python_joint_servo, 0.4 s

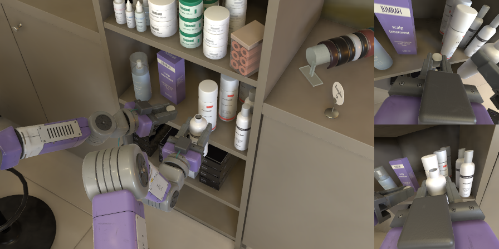R joints -29 75 -33 98 29 -69 3, 670 -134 118, 98 -20 0, -20 -98 0, 44. L joints 20 82 46 66 -14 -2 -64, 728 -36 89, 71 -60 -37, -65 -76 0, 23. Torso joints 13. Camera -69 -290 1039, 62 16 -77, 22 -97 -2
right.servo_j([-0.498, 1.310, -0.577, 1.704, 0.511, -1.212, 0.056])
right.gripper.move(0.044)
left.servo_j([0.346, 1.433, 0.803, 1.159, -0.252, -0.039, -1.109])
left.gripper.move(0.023)
torso.move(0.013)

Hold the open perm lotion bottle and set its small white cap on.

right.servo_j([-0.543, 1.281, -0.595, 1.864, 0.208, -1.347, 0.196])
right.gripper.move(0.038)
left.servo_j([0.562, 1.375, 1.021, 1.256, -0.347, 0.367, -1.256])
left.gripper.move(0.017)
